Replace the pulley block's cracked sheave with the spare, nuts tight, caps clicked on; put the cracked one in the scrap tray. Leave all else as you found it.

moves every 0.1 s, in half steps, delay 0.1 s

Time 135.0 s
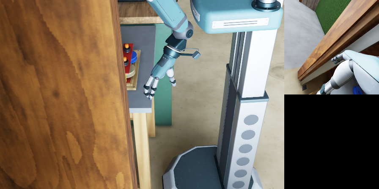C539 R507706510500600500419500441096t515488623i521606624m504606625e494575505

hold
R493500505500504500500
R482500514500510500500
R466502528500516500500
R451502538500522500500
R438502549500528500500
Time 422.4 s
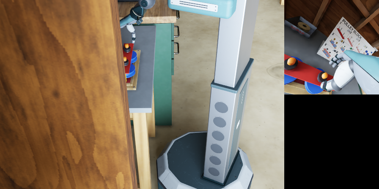C539 R468707618500600500406500533067t515506624i524588625m506589625e481565617

R502402499
R502424499
R500448500
R498474501
hold
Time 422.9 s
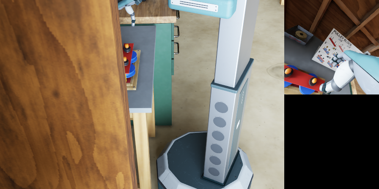C539 R468688618500600500406500533070t515504624i524589625m506589625e492547614

hold
hold
hold
hold
hold
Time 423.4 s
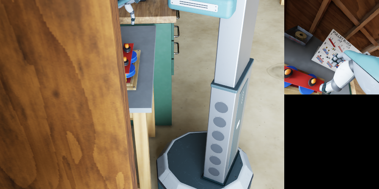C539 R468687618500600500406500533070t515504624i524589625m506589625e492546614

hold
hold
hold
hold
hold
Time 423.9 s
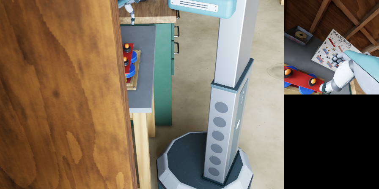C539 R468687618500600500406500533070t515504624i524589625m506589625e492546614

done
